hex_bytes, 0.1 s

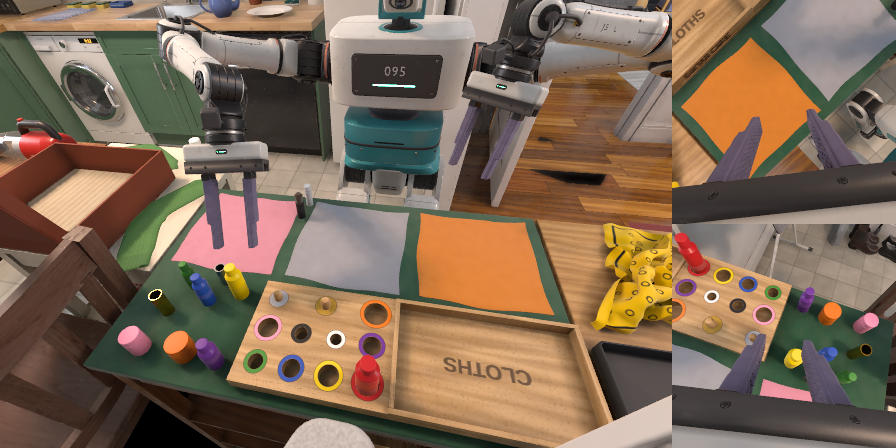R -196 396 368, 0 82 -58, -100 0 -1, 50. L 260 375 537, -25 94 -23, -68 0 73, 62. Base. Camera 553, -3 70 71, 100 5 0

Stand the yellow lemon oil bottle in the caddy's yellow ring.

77D8738787ED811810A2880080080080080080083F800800800
